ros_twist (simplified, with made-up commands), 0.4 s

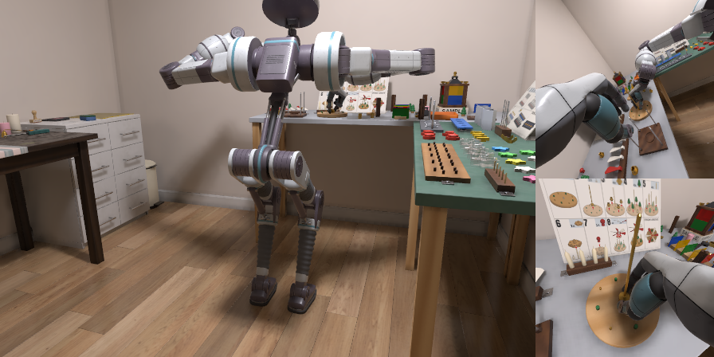R 666 -100 840, 27 33 -91, 77 -64 0, 8, tips 21 38 152, 24 78 154, 9 55 78. L 573 241 1088, 7 -37 -93, -19 91 -37, 32, tips 21 -32 153, 30 -84 155, 6 -84 154. Base. Camera -1533 -490 1032, 91 33 -26, 34 -94 -2

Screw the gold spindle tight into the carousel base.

right_twist: {linear: {x: 0.002, y: 0.001, z: 0.011}, angular: {x: 0.00, y: 0.00, z: 0.03}}
right_gripper: {position: 0.010}
right_thumb: {thumb_x: -0.001, thumb_y: -0.032, thumb_z: 0.008}
right_index: {index_x: -0.006, index_y: 0.035, index_z: 0.008}
right_middle: {middle_x: 0.000, middle_y: 0.000, middle_z: 0.000}
left_twist: {linear: {x: 0.000, y: 0.000, z: 0.000}, angular: {x: 0.00, y: 0.00, z: 0.00}}
left_gripper: {position: 0.031}
left_thumb: {thumb_x: 0.000, thumb_y: 0.000, thumb_z: 0.000}
left_index: {index_x: 0.000, index_y: 0.000, index_z: 0.000}
left_middle: {middle_x: 0.000, middle_y: 0.000, middle_z: 0.000}
cmd_vel: {linear: {x: 0.000, y: 0.000}, angular: {z: 0.000}}
